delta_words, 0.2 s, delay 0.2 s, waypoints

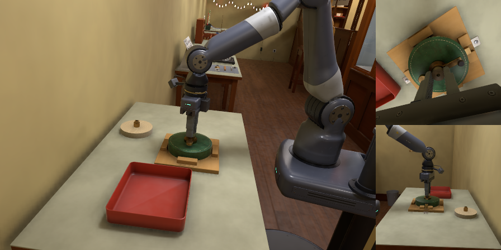R 39 359 748, 0 100 0, 34 0 94, 24. Base. Camera 440, 3 41 91, 100 -8 0

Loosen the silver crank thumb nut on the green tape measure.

R down 1 tipaway 0 open 10 B500500500
